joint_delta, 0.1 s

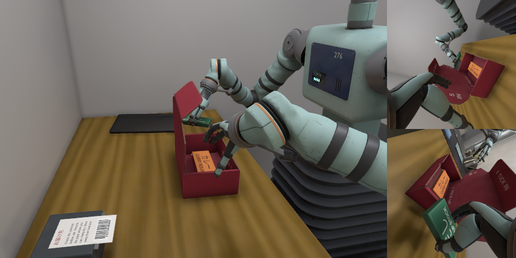R joints 18 31 -6 128 74 -104 -5, 440 -205 110, 38 -19 -90, 44 90 0, 52, tips 13 6 105, 17 70 105, 3 71 105. L joints 36 64 -23 108 124 -66 -50, 477 197 189, 41 -27 -87, 8 96 -27, 81, tips 13 11 103, 18 -89 104, 3 -90 105. Torso joints 290. Base. Camera 620 700 481, -18 -90 -40, -98 19 0

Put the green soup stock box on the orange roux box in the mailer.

R547464435486501487502485t501514500i500489499m500495499 L499501501501500501500500t500500500i500500500m500500500 B500500500
